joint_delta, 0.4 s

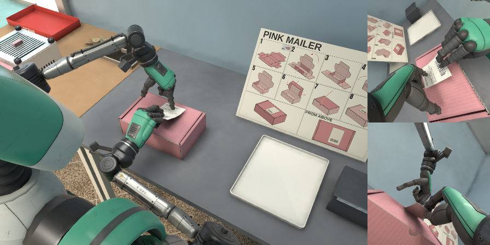R joints 49 17 -82 113 -59 -88 75, 500 48 120, 89 -10 -45, 46 7 89, 0, tips 15 39 124, 24 50 125, 7 50 125, -10 42 56, -22 42 51. L joints 86 32 -65 80 87 -85 -34, 566 99 109, -6 24 -97, -19 95 25, 62, tips 15 6 124, 15 -99 126, 7 -43 74, -10 -40 66, -21 -39 60. Torso joints 196. Base. Camera -6 -403 783, 57 40 -72, 54 -84 -5

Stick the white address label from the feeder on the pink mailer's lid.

R500500501498502502501501t501512496i498493497m498494496r499500501l501500500 L479500495496489519490499t499500501i500500500m500500500r500500500l500500499 B500500500
